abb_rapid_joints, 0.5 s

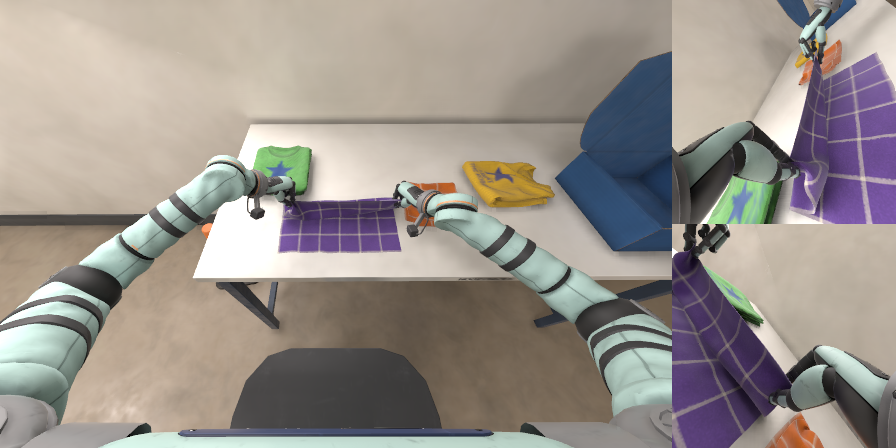R joints 33 48 -36 107 37 -49 48, 555 -171 74, 35 16 -92, 84 37 39, 0, tips 12 32 105, 14 43 105, 6 38 53. L joints 44 44 -35 100 75 -67 20, 542 126 89, 10 -10 -99, -70 70 -14, 0, tips 14 -33 106, 14 -44 106, 5 -38 53. Torso joints 250. Base. Head 0 48. Camera 132 0 565, 58 0 -82, 0 -100 0
T_ROB_R: MoveAbsJ [32.7,48.4,-35.9,107.4,37.3,-49.1,47.5], vmax, fine, tool0;
T_ROB_R: g_MoveTo 0.0;
T_ROB_R: Set_thumb [11.8,31.6,105.4];
T_ROB_R: Set_index [14.0,42.6,105.4];
T_ROB_R: Set_middle [5.6,37.7,52.9];
T_ROB_L: MoveAbsJ [43.7,43.9,-35.3,100.3,74.7,-66.8,19.6], vmax, fine, tool0;
T_ROB_L: g_MoveTo 0.0;
T_ROB_L: Set_thumb [14.5,-33.2,105.6];
T_ROB_L: Set_index [13.8,-43.7,105.7];
T_ROB_L: Set_middle [5.4,-38.0,52.7];
Set_torso [249.8];
Set_base [0.0,0.0,0.0];
Set_head [0.0,47.9];

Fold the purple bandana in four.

T_ROB_R: MoveAbsJ [20.5,44.8,-32.5,112.6,22.7,-44.5,49.3], vmax, fine, tool0;
T_ROB_R: Set_thumb [15.2,56.8,94.3];
T_ROB_R: Set_index [18.8,19.0,93.7];
T_ROB_R: Set_middle [5.6,37.8,52.9];
T_ROB_L: MoveAbsJ [33.5,44.6,-35.6,108.7,65.5,-62.1,21.4], vmax, fine, tool0;
T_ROB_L: Set_thumb [15.2,-59.0,93.9];
T_ROB_L: Set_index [18.7,-19.5,93.9];
T_ROB_L: Set_middle [5.5,-38.1,52.6];
Set_base [0.0,-0.1,0.0];
